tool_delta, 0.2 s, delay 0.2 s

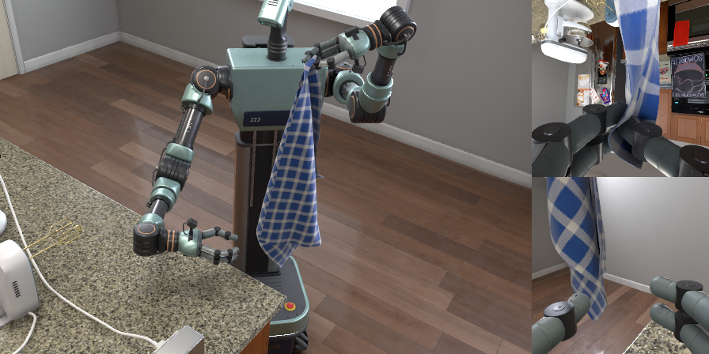R -36 1006 1134, 99 9 6, 6 0 -100, 46, tips 0 -32 146, 12 31 147, -12 31 147. L 134 503 1224, -89 34 -30, 32 0 -95, 0, tips 0 7 145, 12 -1 147, -12 -3 147. Camera 2061, 3 56 83, 100 -6 0

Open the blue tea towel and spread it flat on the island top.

R497515514500500500501t500500500i500500500m500500500 L500501499510500504500t500488494i500510495m500511495
